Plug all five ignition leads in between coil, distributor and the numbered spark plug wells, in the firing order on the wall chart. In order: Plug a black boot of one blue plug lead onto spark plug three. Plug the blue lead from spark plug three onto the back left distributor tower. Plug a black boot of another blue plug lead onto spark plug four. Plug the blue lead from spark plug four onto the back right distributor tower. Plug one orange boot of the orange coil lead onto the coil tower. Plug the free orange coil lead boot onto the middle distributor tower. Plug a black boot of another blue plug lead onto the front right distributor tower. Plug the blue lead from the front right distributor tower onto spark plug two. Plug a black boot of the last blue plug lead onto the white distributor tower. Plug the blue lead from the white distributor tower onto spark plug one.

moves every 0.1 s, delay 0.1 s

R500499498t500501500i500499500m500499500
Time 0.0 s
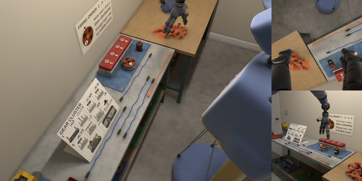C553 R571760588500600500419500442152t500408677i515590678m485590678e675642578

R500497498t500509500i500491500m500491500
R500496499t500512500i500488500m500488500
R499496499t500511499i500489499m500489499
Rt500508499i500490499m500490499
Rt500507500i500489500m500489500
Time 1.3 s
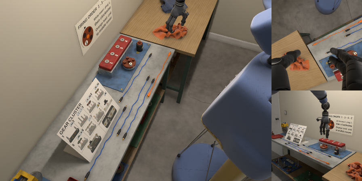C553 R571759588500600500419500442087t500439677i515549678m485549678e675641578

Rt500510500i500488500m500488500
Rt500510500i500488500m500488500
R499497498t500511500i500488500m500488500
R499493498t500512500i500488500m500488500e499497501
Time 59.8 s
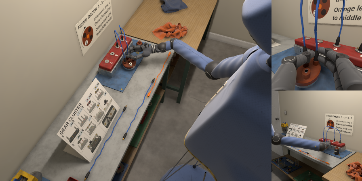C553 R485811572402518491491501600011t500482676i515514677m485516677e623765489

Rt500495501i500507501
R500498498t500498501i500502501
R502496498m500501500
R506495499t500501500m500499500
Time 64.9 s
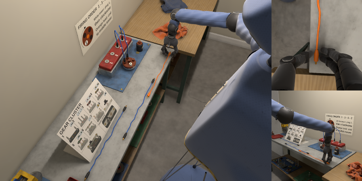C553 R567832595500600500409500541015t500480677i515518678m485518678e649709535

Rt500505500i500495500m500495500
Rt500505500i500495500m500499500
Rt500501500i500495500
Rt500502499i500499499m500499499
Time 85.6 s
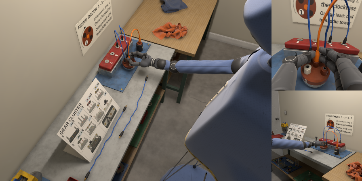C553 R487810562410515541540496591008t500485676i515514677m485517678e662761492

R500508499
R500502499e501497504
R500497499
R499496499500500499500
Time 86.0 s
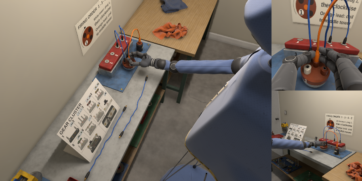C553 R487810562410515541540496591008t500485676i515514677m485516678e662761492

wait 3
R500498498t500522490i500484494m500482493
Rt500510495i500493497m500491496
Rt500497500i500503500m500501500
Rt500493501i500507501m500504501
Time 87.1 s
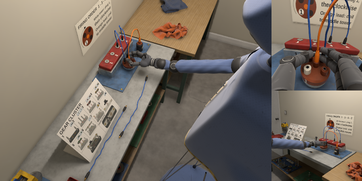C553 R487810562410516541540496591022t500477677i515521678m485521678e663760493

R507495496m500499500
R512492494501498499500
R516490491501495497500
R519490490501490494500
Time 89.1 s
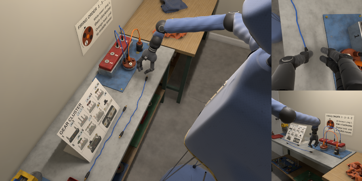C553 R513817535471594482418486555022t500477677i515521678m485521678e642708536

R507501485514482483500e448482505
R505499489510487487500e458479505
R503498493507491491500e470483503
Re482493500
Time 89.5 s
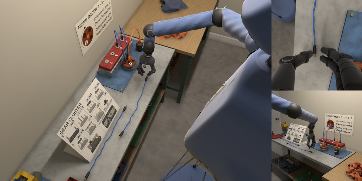C553 R517818530497600498405498530022t500477677i515521678m485521678e621700538

R500499498502499498500
hold
hold
hold
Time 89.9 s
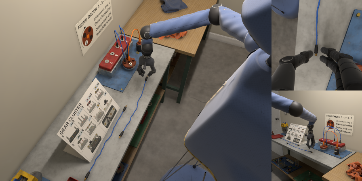C553 R517818529500600500404500528022t500477677i515521678m485521678e619699538

R500502498e497499500
R500507498500499500500e496496501
R501514498e493495501
R501519497e494501499
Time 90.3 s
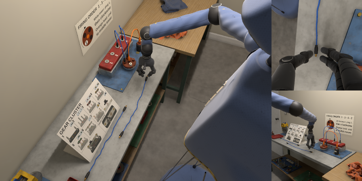C553 R517821529500600500404500527022t500477677i515521678m485521678e618698539

R501520497
R501519498
R500514498
R500511498
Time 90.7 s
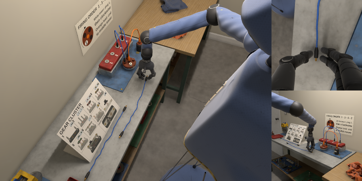C553 R518830529500600500404500527022t500477677i515521678m485521678e616701537

R499506499
R500504499
hold
Rm500501500
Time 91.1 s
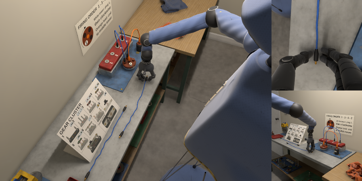C553 R517832529500600500404500527021t500477677i515521678m485520678e616702537

Rt500504500i500496500m500496500
Rt500505500m500495500
Ri500495500
Rt500505500i500495500m500495500
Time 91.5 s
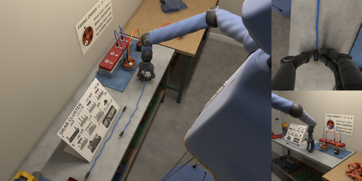C553 R518832529500600500404500527014t500481677i515518678m485517678e616702537

Rt500501500i500495500m500495500
Rt500499500i500495500m500500499
R500501498t500499500i500495500m500501500
Ri500495500
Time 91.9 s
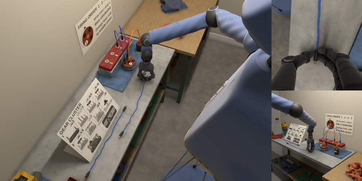C553 R517832529500600500404500527011t500481677i515513678m485516678e616702537

Rt500509497i500495498m500492498
Rt500519492i500489494m500484494
Rt500527487i500483491m500479491
Ri500482491
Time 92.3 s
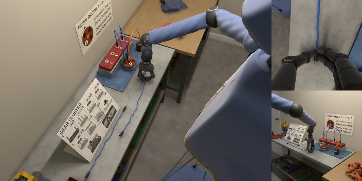C553 R517832529500600500404500527007t500483676i515511677m485514678e616702537

Rt500524488
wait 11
R501496498
R501492499
R500486503499501501500
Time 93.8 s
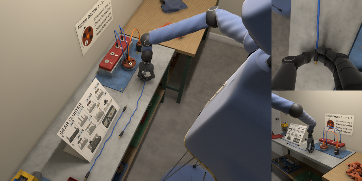C553 R518832529500600500404500527007t500484676i515511677m485514678e616702537

R501481508497504503500
R503478519494507506500
R506478529491511508500
R507480540488515511500e539494505
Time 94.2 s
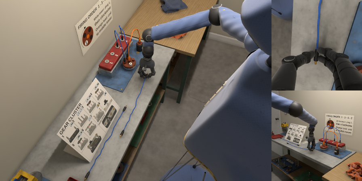C553 R518825534494600495406496534007t500484676i515511677m485514678e626699539

R508483546486517514500e542497503
R509485549486518516500
R509485550486519516500
R509484549487519517500
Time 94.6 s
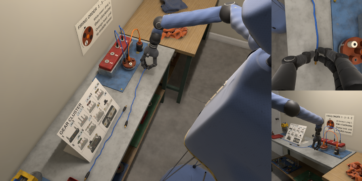C553 R520819551476595481416490554007t500484676i515511677m485514678e639697540

R508484550488519518500
R509485549488518519500
R508484548489518519500
R507484549490518520500e522515491
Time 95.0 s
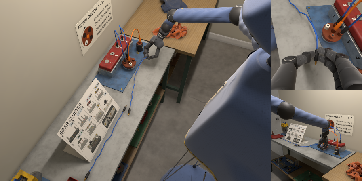C553 R523812571449582474437484576007t500484676i515511677m485514678e654701538

R504484547491518521500
R499485539491517521500
R492487529492516522500
R484490512494515522500e511536480
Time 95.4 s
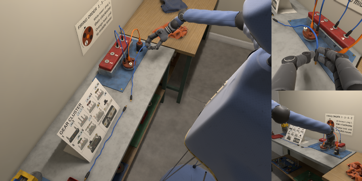C553 R523805593420557480465483592007t500484676i515511677m485514678e663711532

R478494495494514521500e513540474
R475497479495514521500e514543473
R474501468495513520500e511546469
R473503461495513520500e507552463
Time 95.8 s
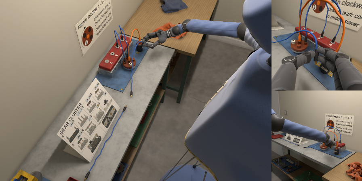C553 R514802591405531493488484598007t500484676i515511677m485514678e670726522

R472504458496513520500e500558456
R472506455496513520500e493561451
R474505458496512519500e487557451
R477505463496511517500e483551455
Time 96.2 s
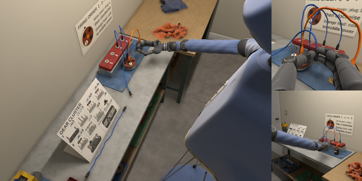C553 R503803575401506509508490599007t500484676i515511677m485514678e669747505

R483503473497509513500
R489502482498506508500
hold
hold
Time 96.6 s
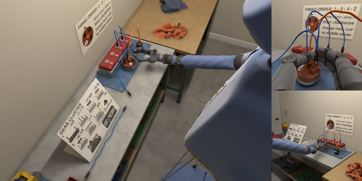C553 R497804566402491519520496598007t500484676i515511677m485514678e666758495

R499499498500500501500
R499499497
hold
hold
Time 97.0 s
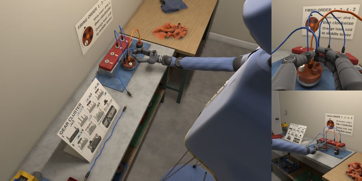C553 R497804566402490519520497598007t500484676i515511677m485514678e665758494

hold
R500501498
R500503498499500500500
R500506498
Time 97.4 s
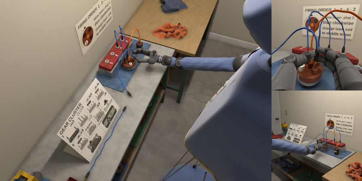C553 R497805566402490519520497598007t500484676i515511677m485514678e665759494

R500507498
R500507497
R500505498
R500502499
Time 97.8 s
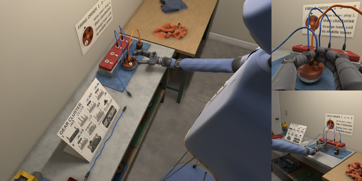C553 R497809566402491519520498598007t500484676i515511677m485514678e664760493

R500501499
hold
hold
R499499498
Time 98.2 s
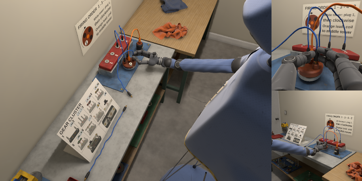C553 R497809566402491519520497598006t500484676i515511677m485514678e663760493

hold
hold
R500502498
R500506498
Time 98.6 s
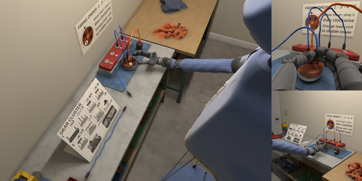C553 R497810566402491519520497598006t500484676i515511677m485514678e663760493

R500508498
R499509498
R500510498
R500512497
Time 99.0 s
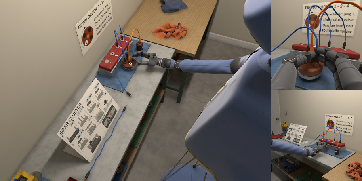C553 R497812566402490519520497598006t500484676i515511677m485514678e661761492

hold
hold
R500502498
R500497498
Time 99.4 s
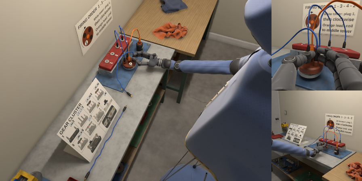C553 R497812566402490519520497598006t500484676i515511677m485514678e661762492

R500496498
hold
R499496497500499500500
hold
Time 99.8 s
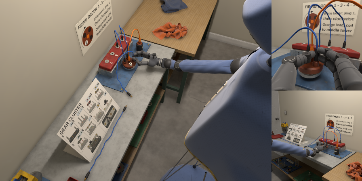C553 R497812566402491519519498598006t500484675i515511677m485514678e662761492

hold
hold
R499497498
R499498498t500519491i500486494m500483493
Rt500508497i500497498m500494497
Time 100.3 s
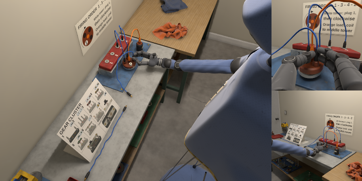C553 R497812566402491519519498598006t500484675i515511677m485515678e662761492

Rt500496501i500507501m500504500
Rt500494501i500510501m500506500
Rt500493501i500510501m500506500
Ri500506500
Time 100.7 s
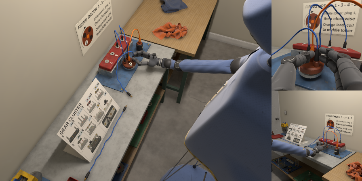C553 R497812566402491519519498598016t500480676i515518678m485519678e662761492

Rt500498500i500502500m500502500
R501498499m500500501
R504497498t500501500i500499500m500499500e502497503
R507496497
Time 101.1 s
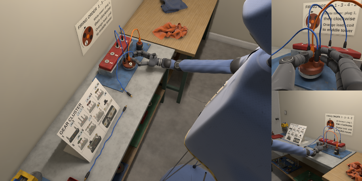C553 R497812566402491519519498598023t500477676i515522678m485522678e662761492

R511495494500502499500
R514495489500505498500
R514496481499508496500
R510497473499512493500
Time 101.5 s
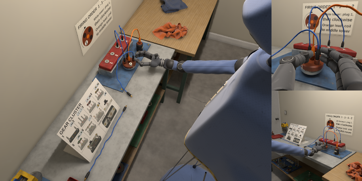C553 R503811562403494525525498597021t500478677i515521678m485521678e671761489

R504499466498516491500
R499501462497518489500e514514472
R494504460495518487500e504517472
R490504461494518486500e494520471
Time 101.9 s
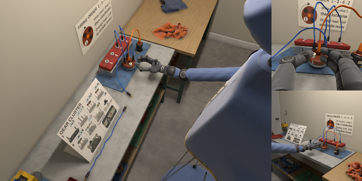C553 R504811550411508544544496590021t500478677i515521678m485521678e678764481

R487504461492517485500e484522470
R486504461490516484500e475523471
R484503462489515483500e467522473
R483503463487513483500e460521476
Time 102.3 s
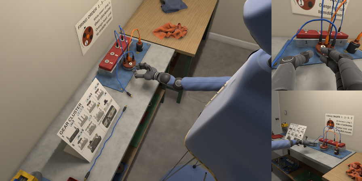C553 R499815533430536562565495576021t500478677i515521678m485521678e669775466

R482501464485512483500e454518480
R482500465484510482500e449515486
R482498466483508481500e446511490
R483498467481507481500e444508492
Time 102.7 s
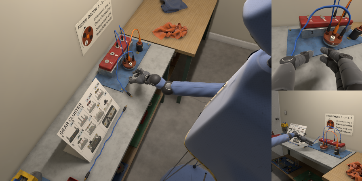C553 R493817518451565559573494568021t500478677i515521678m485521678e650781459

R484497468479505481500e442507485
R485497470478503481500e439508475
R486496472477501481500e434509465
R488497474476500482500
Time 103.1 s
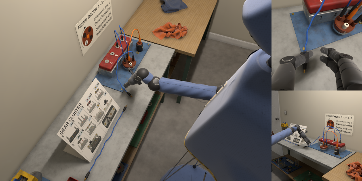C553 R488817505473589537575495566021t500478677i515521678m485521678e627784451

R490498476477498483500
R492499480480497485500
R494499486485498488500
R496499491490498492500
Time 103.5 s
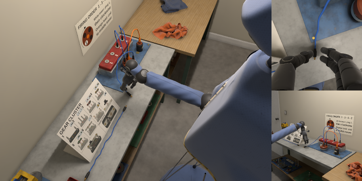C553 R486817496492599509572499569021t500478677i515521678m485521678e606784441

R497498495495499496500
hold
hold
hold
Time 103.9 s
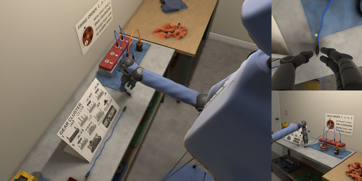C553 R485817495496600504571500570021t500478677i515521678m485521678e602783440

R500503499
R501508499
R502515498
R502520498500499500500
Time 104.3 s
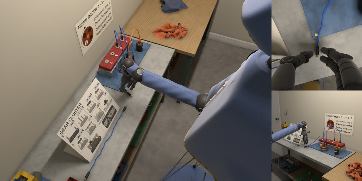C553 R485821495496600504571500570021t500478677i515521678m485521678e602783439

R501522498
R501520499
R500515499500500500500
R500512499
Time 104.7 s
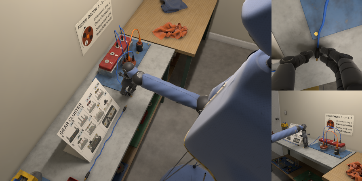C553 R486830495496600504571500571021t500478677i515521678m485521678e603784436

R499507499
R500504500
hold
hold
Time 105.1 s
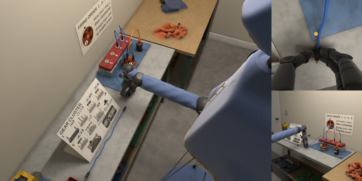C553 R485832495496600504571500571021t500478677i515521678m485521678e602784435

Rt500504500i500496500m500497500
Rt500505500i500495500m500496500
Rt500505500i500495500
Rt500505500i500495500m500496500
Rt500505500i500495500m500501500
